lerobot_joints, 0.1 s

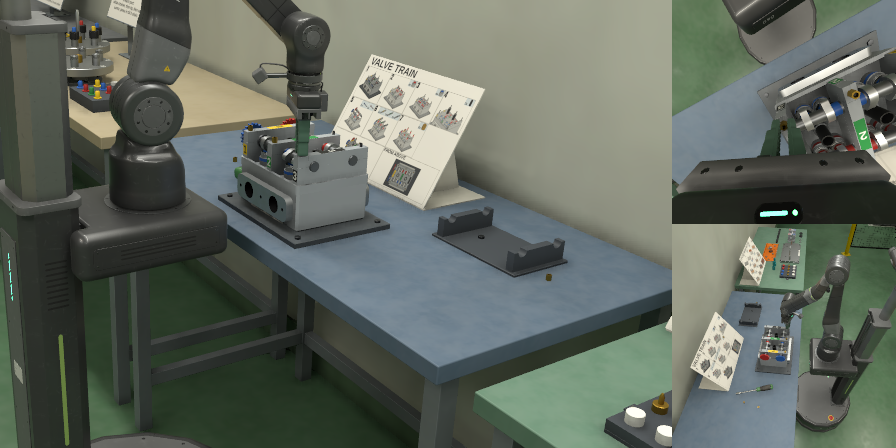R joints 12 15 118 0 46 -169, 334 -122 186, 1 0 -100, 39 92 0, 10. Torso joints 545. Base. Camera -647 -1530 695, 57 74 -36, 81 -59 5
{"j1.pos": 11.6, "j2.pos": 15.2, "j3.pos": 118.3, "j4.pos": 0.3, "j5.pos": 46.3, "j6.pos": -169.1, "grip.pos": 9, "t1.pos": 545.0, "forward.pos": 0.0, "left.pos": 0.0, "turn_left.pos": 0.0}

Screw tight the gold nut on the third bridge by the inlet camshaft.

{"j1.pos": 11.7, "j2.pos": 15.2, "j3.pos": 118.3, "j4.pos": 0.3, "j5.pos": 46.3, "j6.pos": -170.5, "grip.pos": 7, "t1.pos": 545.0, "forward.pos": 0.1, "left.pos": 0.2, "turn_left.pos": 0.0}
